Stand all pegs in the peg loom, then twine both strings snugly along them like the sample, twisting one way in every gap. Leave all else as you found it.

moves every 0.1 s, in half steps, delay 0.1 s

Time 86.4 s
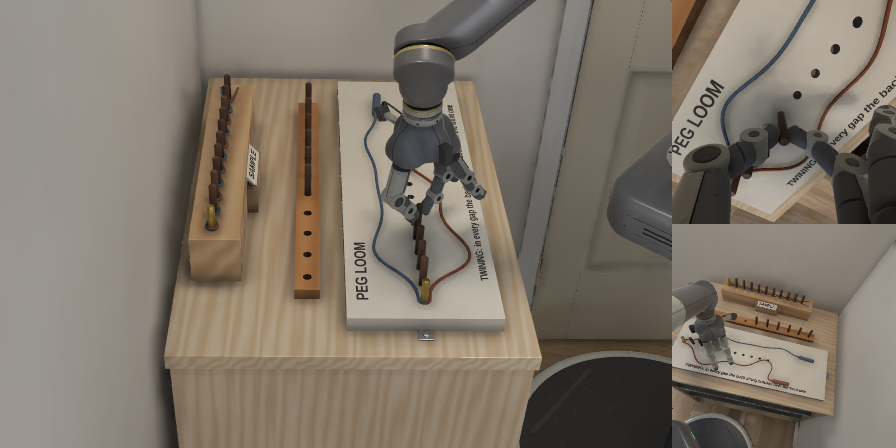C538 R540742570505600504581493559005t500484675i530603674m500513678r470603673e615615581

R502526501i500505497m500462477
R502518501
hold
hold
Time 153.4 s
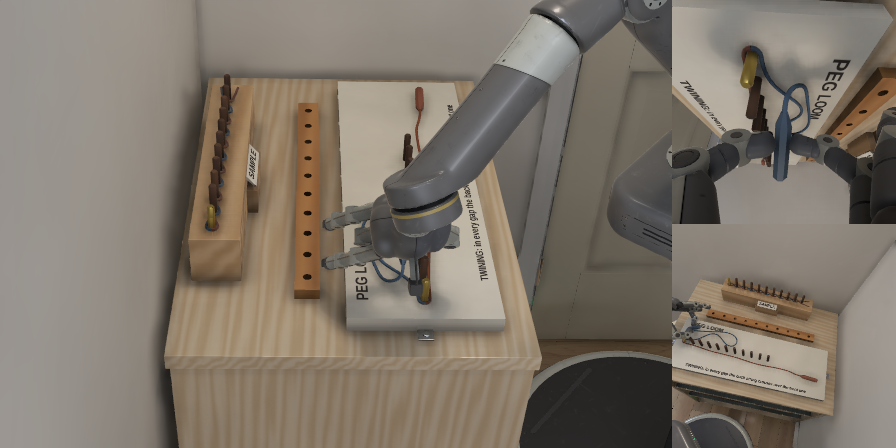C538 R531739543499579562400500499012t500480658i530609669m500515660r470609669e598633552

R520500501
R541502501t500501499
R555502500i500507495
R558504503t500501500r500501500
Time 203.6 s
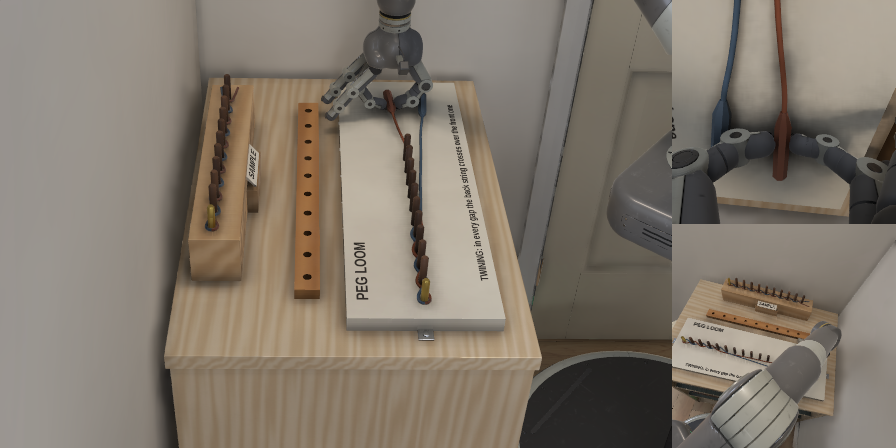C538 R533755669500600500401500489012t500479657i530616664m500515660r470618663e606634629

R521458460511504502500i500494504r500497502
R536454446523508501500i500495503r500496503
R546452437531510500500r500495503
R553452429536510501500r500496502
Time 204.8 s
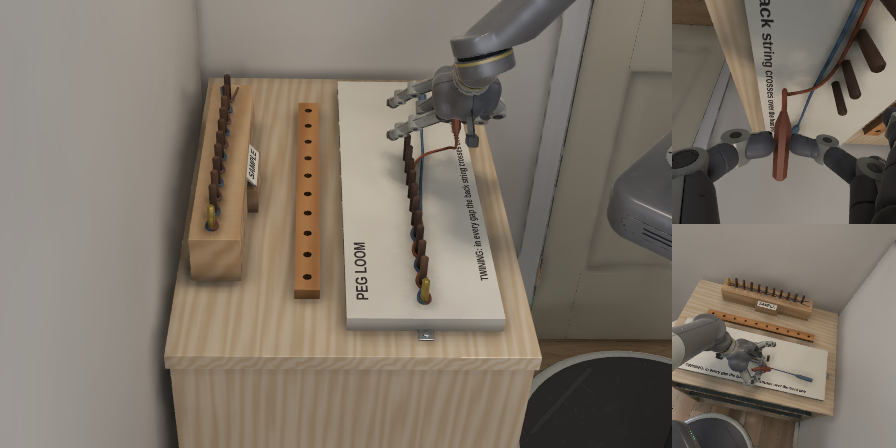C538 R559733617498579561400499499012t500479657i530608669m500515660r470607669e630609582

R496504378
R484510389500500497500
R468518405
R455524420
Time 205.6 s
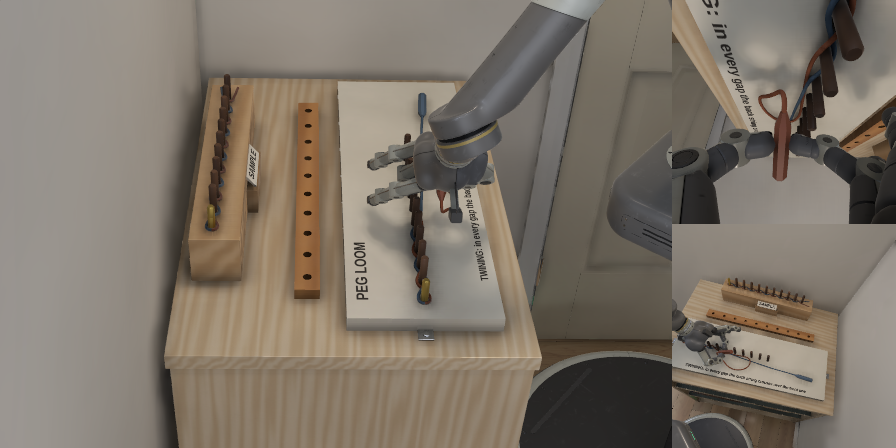C538 R548739582500578562400500499012t500479657i530608669m500515660r470607669e613617571

R498500499
hold
hold
R480502502
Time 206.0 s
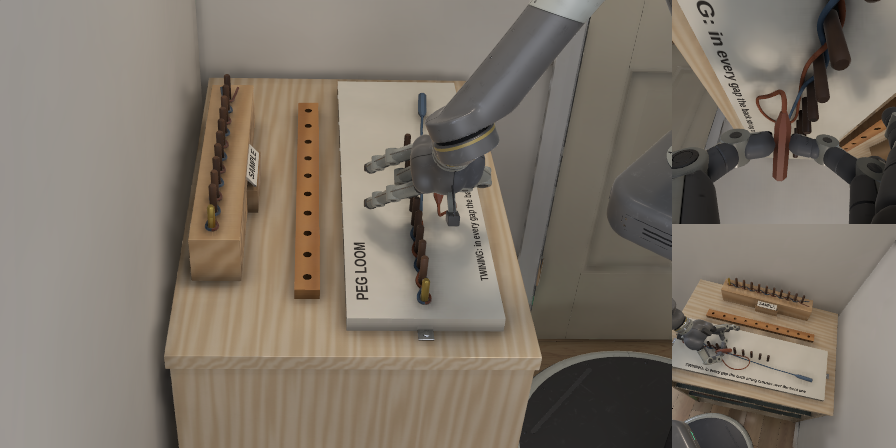C538 R548739581499579562400500499012t500479657i530608669m500515660r470607669e613617571

R460502500t500502500i500501500m500497499r500501500
R448504500i500501499r500502499e465520504
R445504503i500502499r500503499
R456502518r500502499
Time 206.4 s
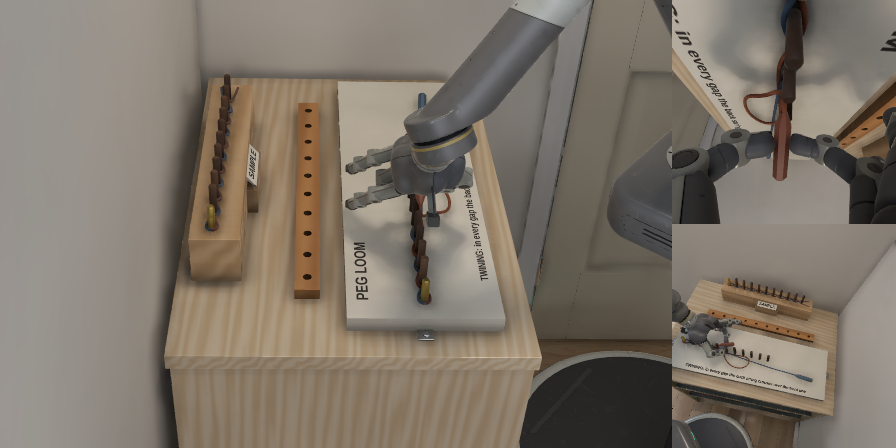C538 R537740582500579562400500499012t500479658i530609668m500515660r470609668e606621571

R471502533i500502499r500502499
R493500542i500501499r500501499
R513498540
R536498526
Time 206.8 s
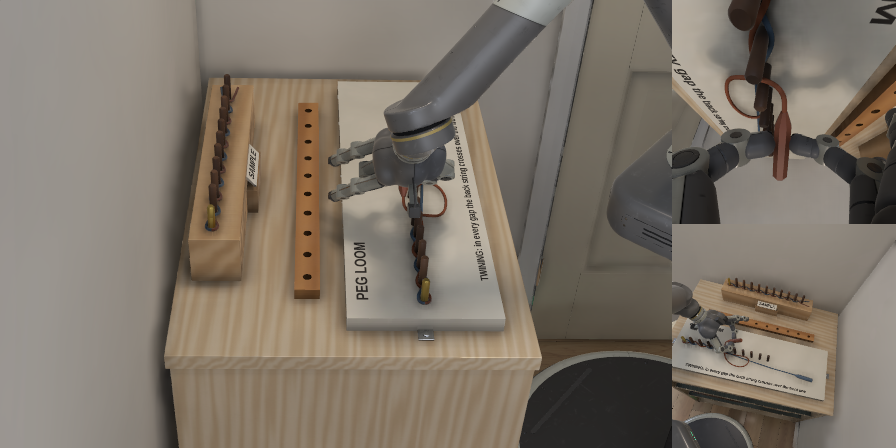C538 R535740590500579562400500499012t500479658i530611667m500515660r470611667e605621574

R551500512
R552498510i500502499r500501499
R546498521
R533496541
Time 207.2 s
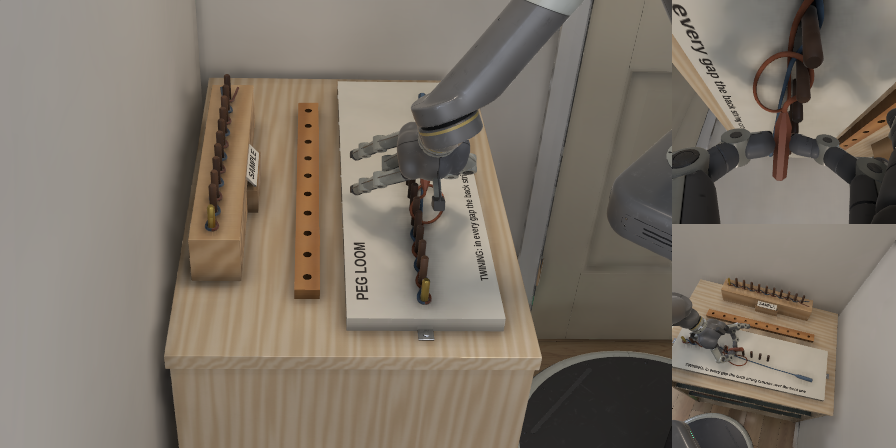C538 R544740592499579562400500498012t500479658i530612666m500515660r470612667e611618575

R520496562497500500500
R509498584486500498500
R507502603474502499500
R505504615466502500500
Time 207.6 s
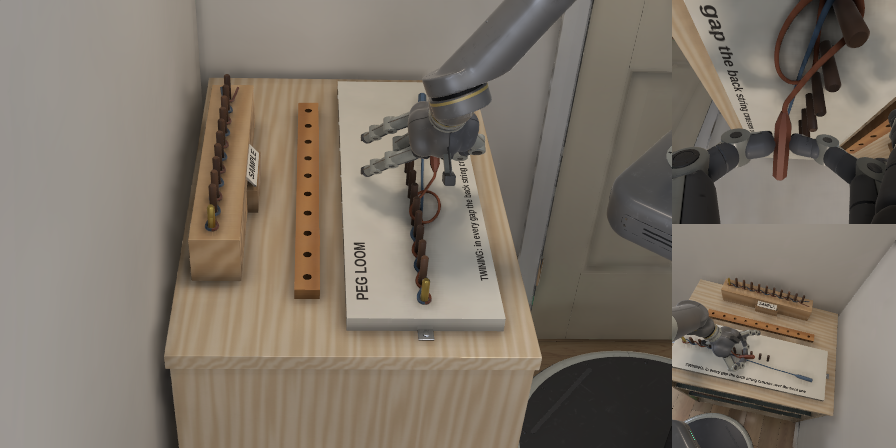C538 R548739607499583556400500498012t500479658i530613666m500515660r470612666e617614581

R503506616463500500500e528490550
R500506611463500500500e515498544
R500506605463500500500e501504554
R509510600467506501500
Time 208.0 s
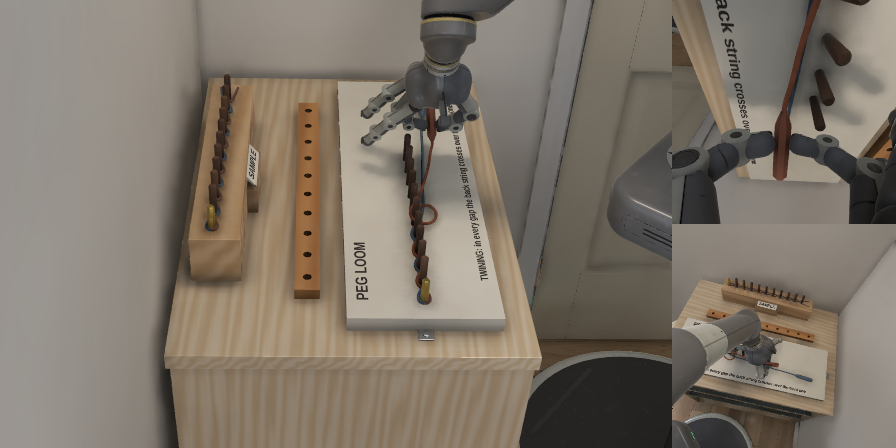C538 R549741634500596528400501499012t500479658i530613666m500515660r470612666e622612595

R523516593469514502500
R539522581475522502500
R548526570479530503500
R550530561483530504500
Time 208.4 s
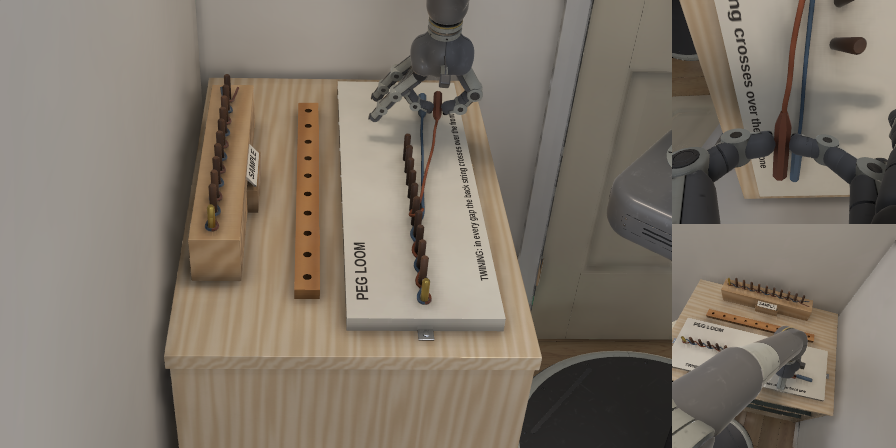C538 R555745650502599511401500512012t500479658i530613666m500515660r470612666e622614605

R546532557486528504500
R535534548489520504500
R520536535
R504532527
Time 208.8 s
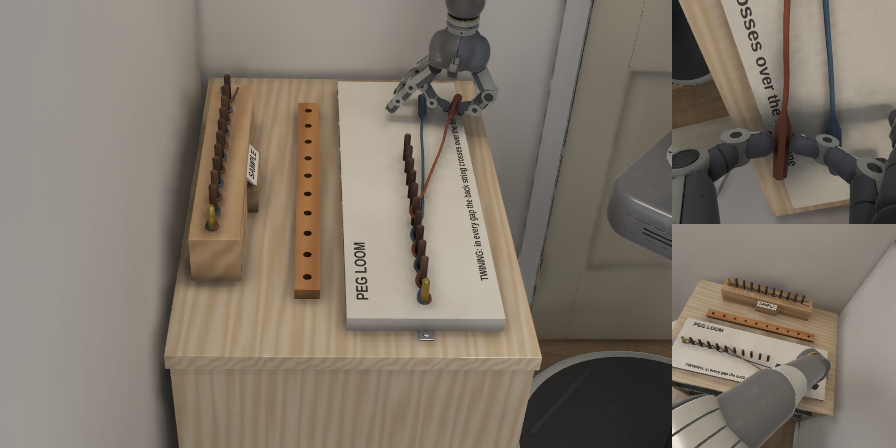C538 R564754663500600500404500529012t500479658i530613666m500515660r470612666e621618617

R487522521500494500500
R472512518500488500500
R459506515500484500500
R448504511500480497500
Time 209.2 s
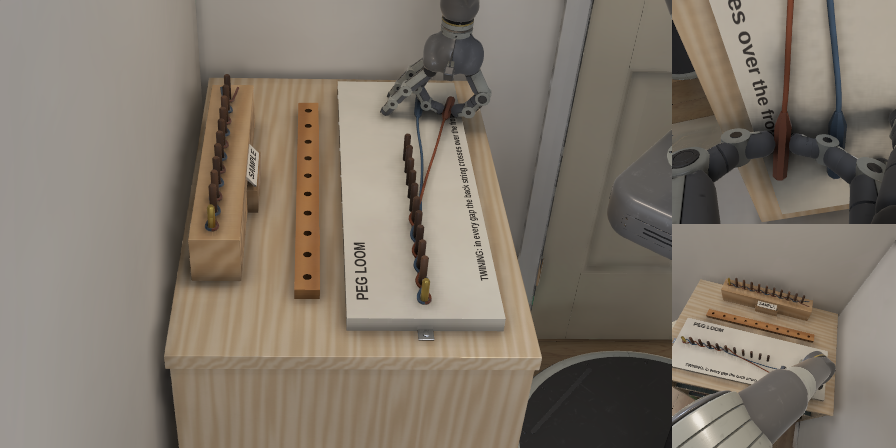C538 R560756667499600500403499524012t500479658i530614666m500515660r470613666e619621620

R445504509500480497500
R455504509500484497500
R471504512500488497500
R484502510
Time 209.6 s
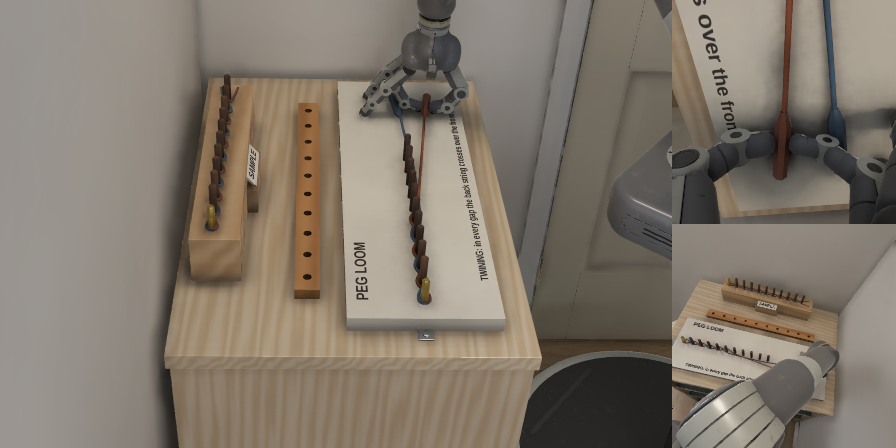C538 R549757669498600500401498510012t500479658i530614666m500515660r470613666e613626624

hold
hold
Rm500498499
R502502501t500501500m500499500
R501502498t500499500m500501500
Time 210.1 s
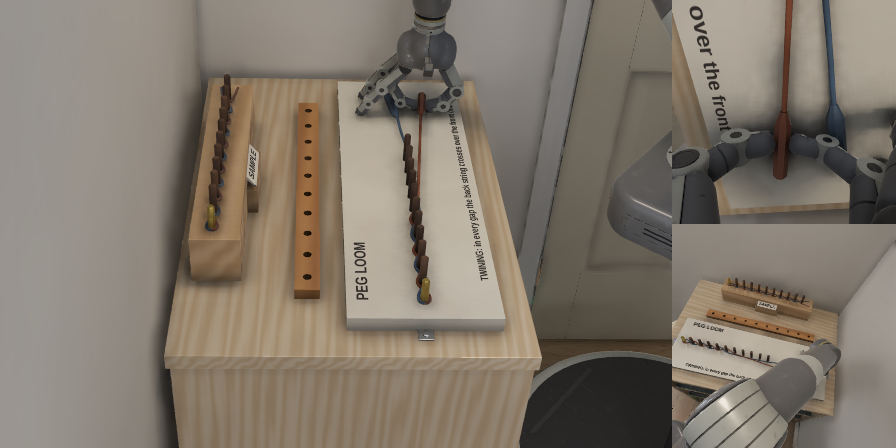C538 R548757670498600500400498509012t500479658i530614666m500515660r470613666e613626625

Rt500498500m500502500
R501500498t500497500m500503500
Rt500496500m500504500
R498500499t500494500i500504497m500508500r500503498
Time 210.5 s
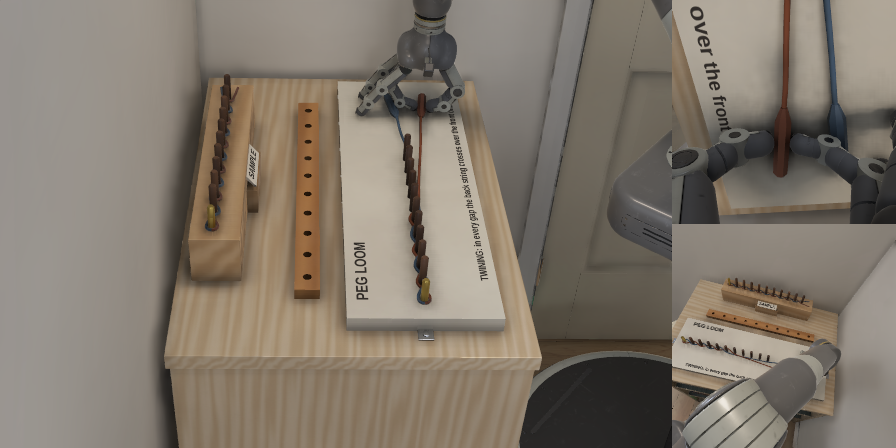C538 R549756670498600500400498510016t500477658i530614665m500517660r470613665e613626625

R497498497500498497500t500496500i500507495r500506496
R496492499i500508494r500508494
R489476498i500507494r500509493
R479462497500494500500r500506495
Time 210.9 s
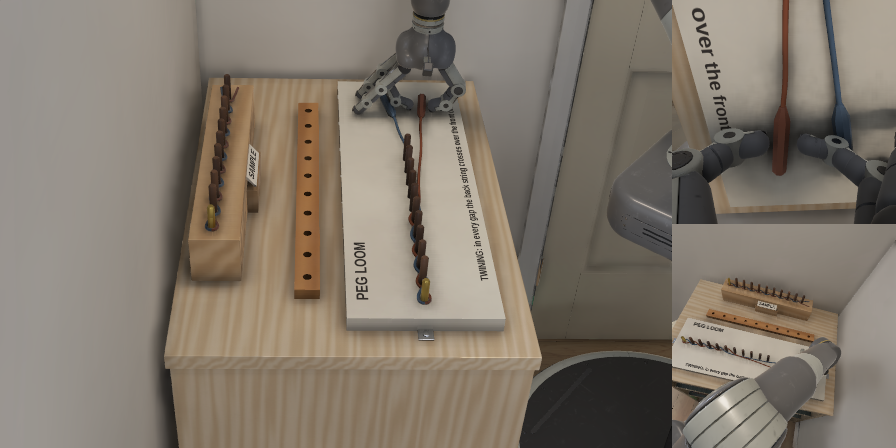C538 R548756670500600500400500509028t500473658i530621661m500524660r470618662e612626624

R461466496500480500500i500503497
R447478497501468498500i500504496
R447490497501466498500
R459494496500472500500
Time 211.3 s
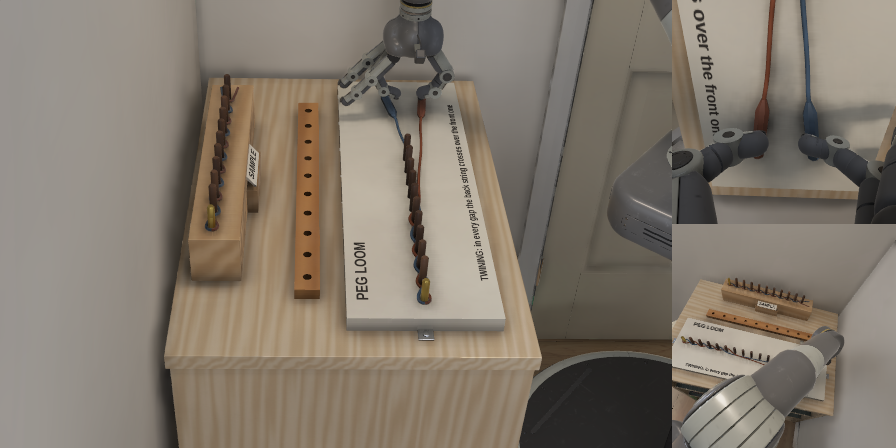C538 R540749669500600500400500495029t500472658i530621660m500525660r470624657e611627624

R477498499500484500500i500505496
hold
R498500499
Ri500501499
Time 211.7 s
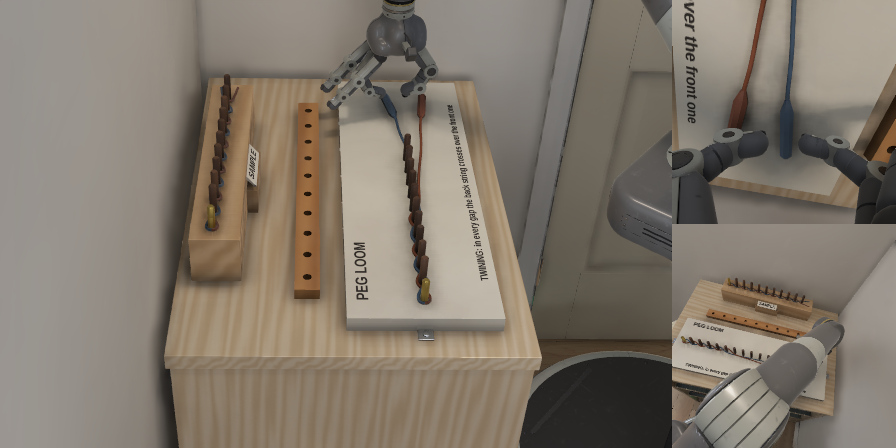C538 R534748669501600500402501481029t500472658i530624658m500525660r470624657e608630625

R500504500499500502500t500505500m500496500
R496524499499496502500m500495500
R491542498500494500500t500505500m500495500
R494542498500496500500t500504500m500495500
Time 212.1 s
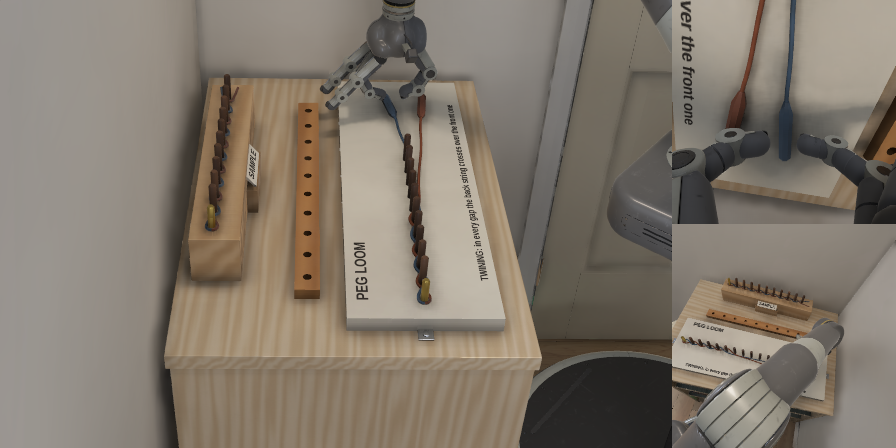C538 R534750668500600500402500480024t500475658i530625656m500522660r470624657e607631626

R498530499500498500500m500495500
R502514501t500503500m500495500
Rt500504500m500495500
R500502500t500499500m500499500
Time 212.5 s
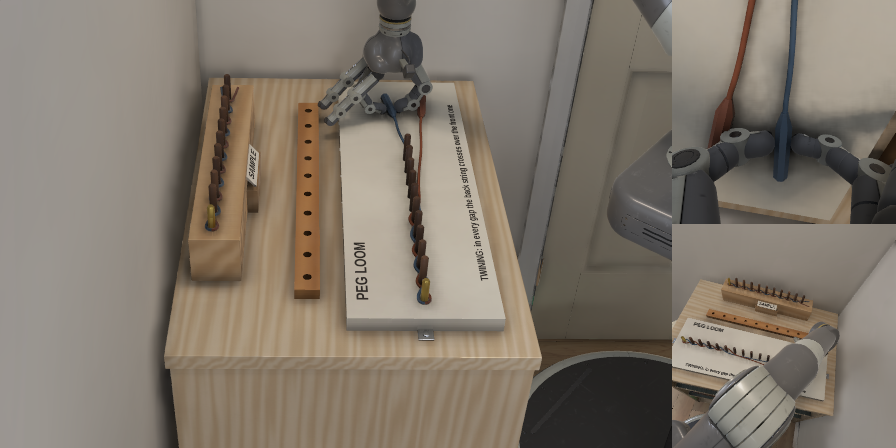C538 R533757668500600500402500478013t500479659i530625656m500516661r470624657e605634628

Rt500501498i500497503m500497498r500498502
Ri500494505r500493506
Rt500502499i500493506m500496498
R500494500i500494505r500492506
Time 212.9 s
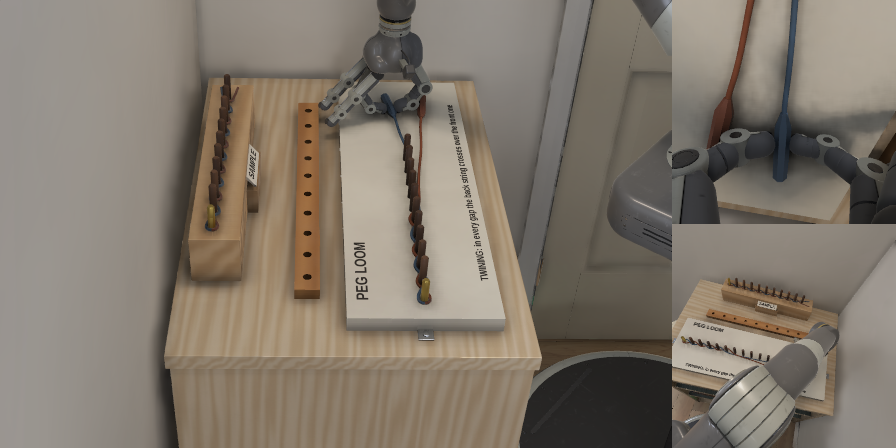C538 R533757668500600500402500478013t500479657i530621660m500515660r470621660e605634628

R501484498i500493505r500493505
R503472490i500494505r500493505
R510462477504502501500i500495504r500493505
R524454457514510502500i500496503
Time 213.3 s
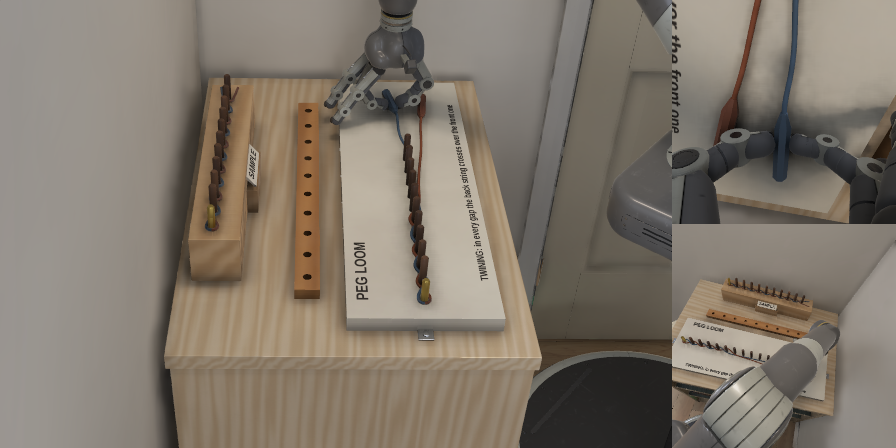C538 R534753667500600500402500478012t500479658i530614666m500515660r470613666e606632626

R539452442526516504500i500500499
R549450431533520505500
R554452425537522503500i500499500
R553460422538518501500i500496503r500499500
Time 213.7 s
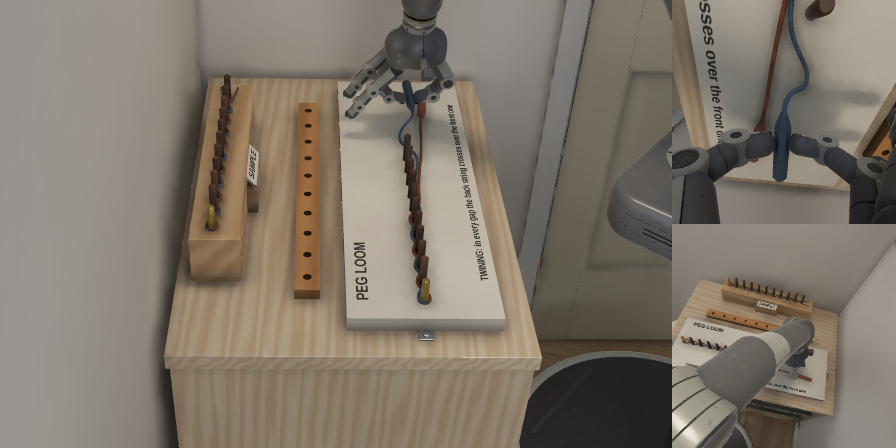C538 R542743654498598520400500491012t500479658i530613666m500515660r470609669e615619609

R551468422540512500500
R550474417540506500500
R551476404541502498500
R544480393538500498500
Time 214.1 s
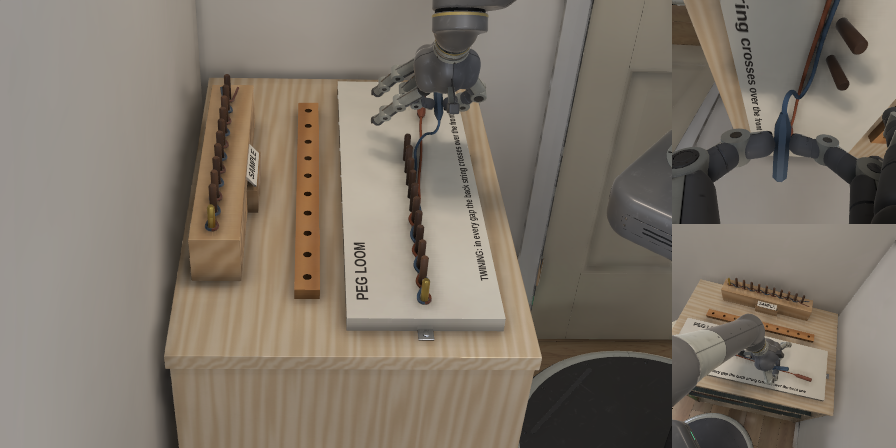C538 R554736637499588548400499499012t500479658i530609669m500515660r470608669e626610590

R526486383525500498500
R508496380513500498500
R491506384
R475516397
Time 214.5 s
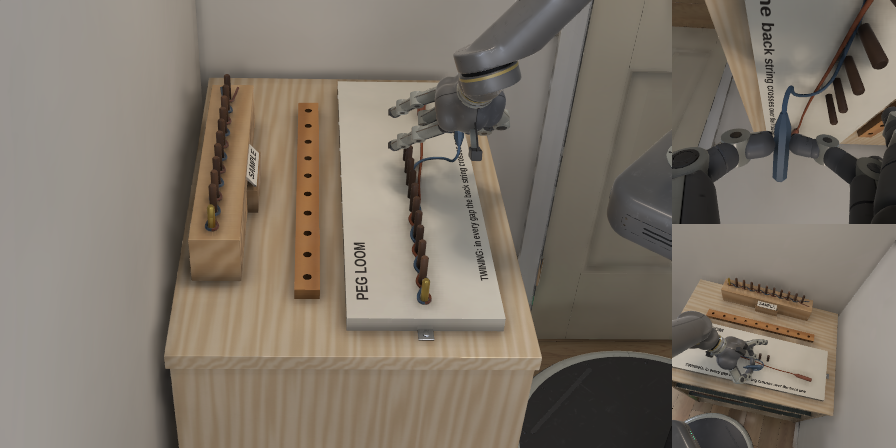C538 R558733609498579561400499498012t500479658i530608670m500515660r470608669e628609579

R458524414e440526478
R452526433
R461520451
R473512467500500500500
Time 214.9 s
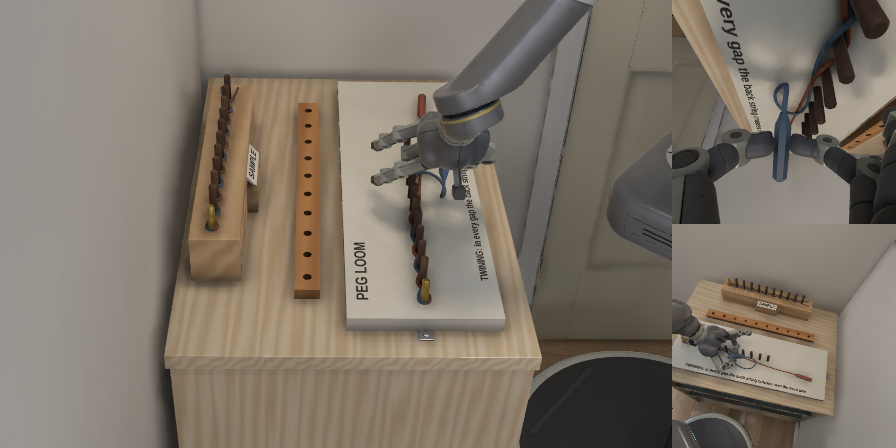C538 R550738594499579562400500499012t500479658i530608670m500515660r470608669e619613575

R489506485
R497502497
hold
hold
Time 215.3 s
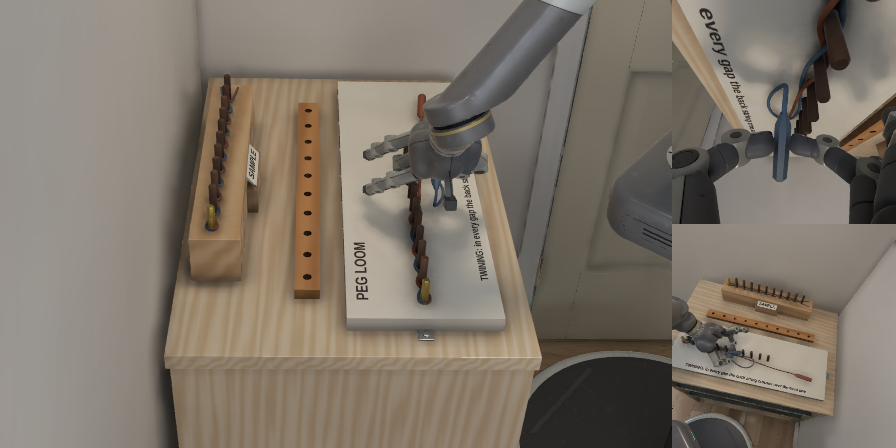C538 R547739591499579562400500499012t500479658i530608670m500515660r470608669e615616573

R480502499
R459504499m500497499r500501500
R446504501i500501499r500502499
R445504503i500502499
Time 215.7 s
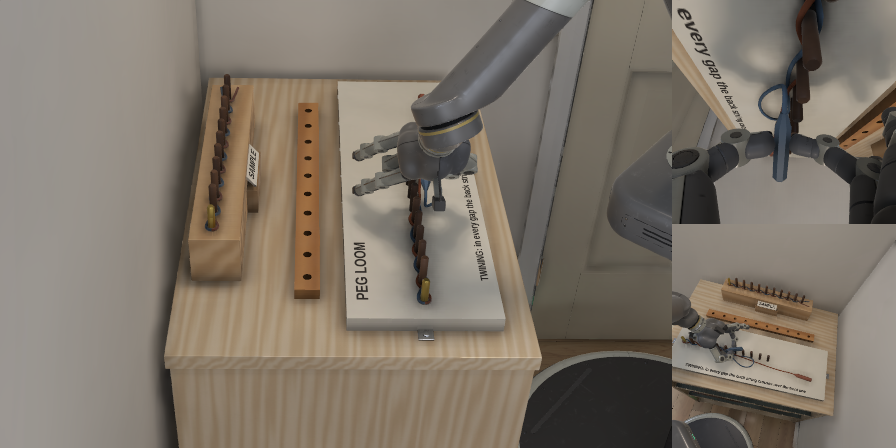C538 R542739591499579562400500499012t500479658i530608670m500515660r470609669e612617572

R456502518i500502498r500502499
R473502532i500502498m500498499r500502499
R493500542r500502499
R513498540i500502499r500501499
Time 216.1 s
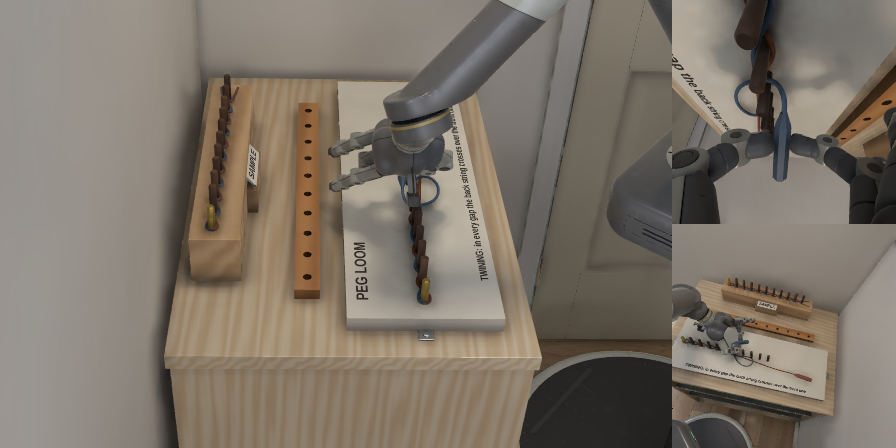C538 R533740596500579562400501499013t500479658i530610668m500515660r470611668e606621573

R536498526
R552500513
R553498511
R544498522
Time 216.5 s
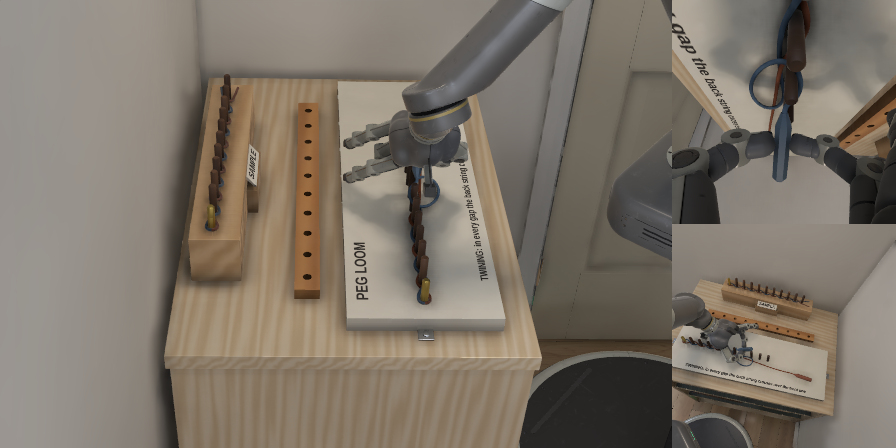C538 R543740601499579562400500498013t500479658i530612667m500515660r470612667e613616576

R532496543
R519496561496502499500i500501499r500501499
R511500586482502500500
R507502606466500500500
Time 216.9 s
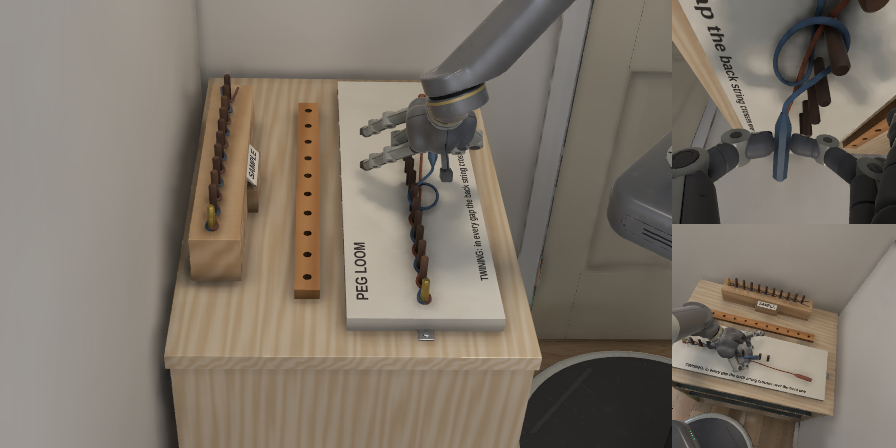C538 R548740614499582557400500499013t500479658i530612667m500515660r470612666e618613582

R505504605462500499500e528488553
R503506592460500500500e513496543
R501508585462502502500
R510510590463508503500
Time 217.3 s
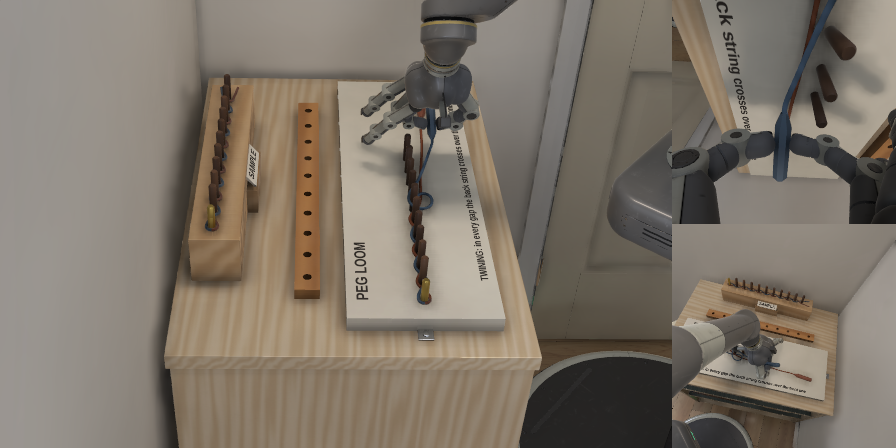C538 R549741634500595531400500499013t500479658i530613666m500515660r470613666e622612593

R521516592465514501500
R536524581469526502500
R549530568476536503500
R554532560480538504500
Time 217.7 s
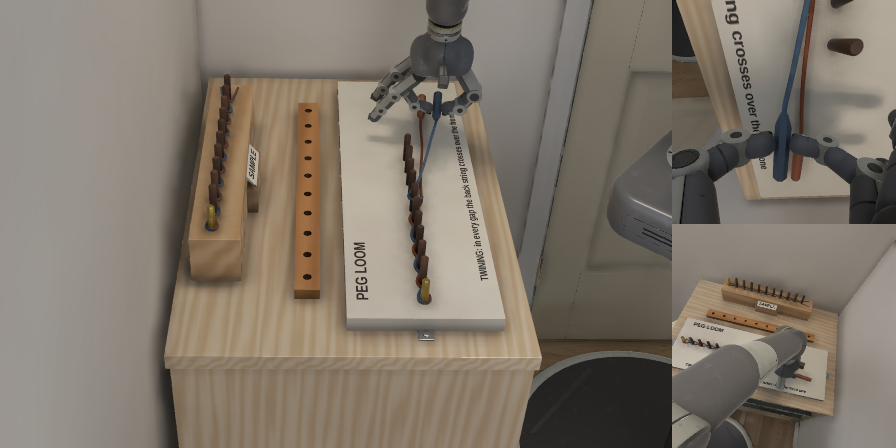C538 R555746650502599510401500514013t500479658i530613666m500515660r470613666e621614604

R548532554485532505500
R533536544490520502500
R515536531
R498530524500498500500
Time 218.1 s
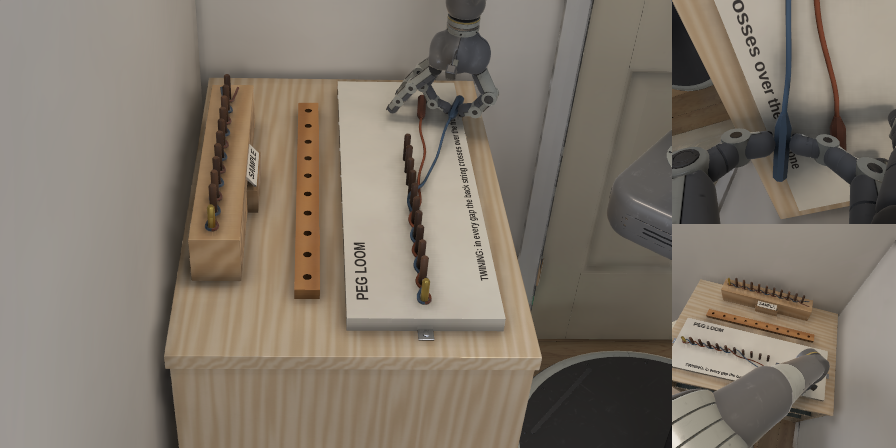C538 R564754661500600500406500534013t500479658i530613666m500515660r470613666e620618615

R485520521500492500500
R469510518500484500500
R454506516500480500500
R446504514500478497500
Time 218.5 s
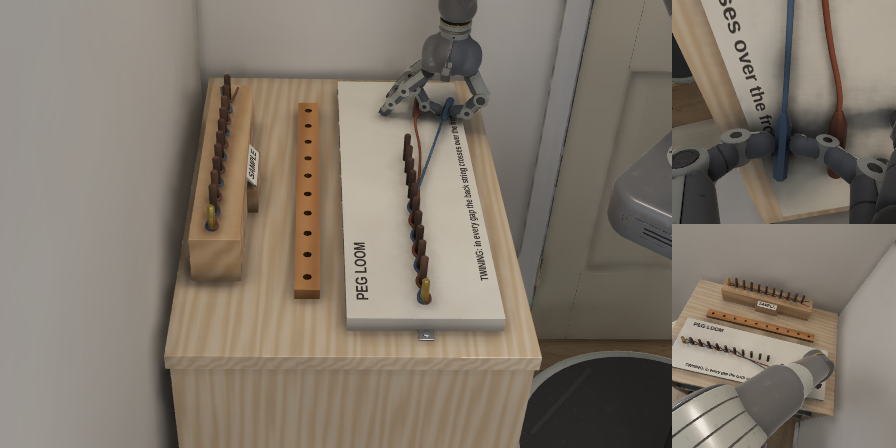C538 R557756666499600500403499524013t500479658i530614666m500515660r470613665e616622620

R447504513500476497500
R461504512500482497500
R478504513500490497500
R489504509
